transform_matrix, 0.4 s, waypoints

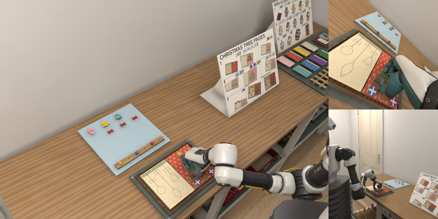R 356 -353 31, -2 3 -100, 71 -70 -4, 9, tips 17 30 106, 18 64 108, 7 43 74, -10 41 65, -21 39 59. Base. Camera 502 309 1008, -1 -71 -71, -99 -7 9
matrix: 0.704 0.710 -0.023 0.356 0.710 -0.704 0.030 -0.353 0.005 -0.037 -0.999 0.031; gripper: 0.009; thumb: 0.017 0.030 0.106; index: 0.018 0.064 0.108; middle: 0.007 0.043 0.074; ring: -0.010 0.041 0.065; little: -0.021 0.039 0.059
base: 0.000 0.000 0.000

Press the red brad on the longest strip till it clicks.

matrix: 0.705 0.709 -0.023 0.352 0.710 -0.704 0.031 -0.350 0.005 -0.038 -0.999 0.020; index: 0.017 0.063 0.108; middle: 0.006 0.044 0.074; ring: -0.010 0.040 0.066; little: -0.021 0.039 0.060
